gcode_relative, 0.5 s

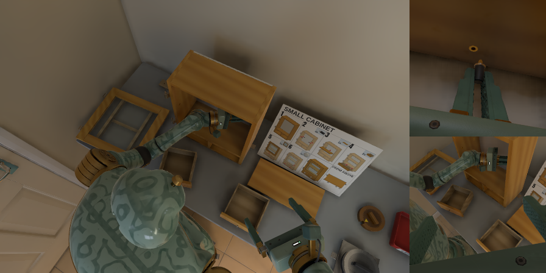R 277 -223 551, 37 73 -58, 91 -42 5, 110. L 608 64 240, 73 -68 -5, -5 2 -100, 10. Base. Camera 110 -162 1181, 31 28 -91, 67 -74 -1

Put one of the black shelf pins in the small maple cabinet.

T2 G91 G1 X6.2 Y-6.9 Z3.3 A-1.2 B-0.3 C-0.1 S0.3
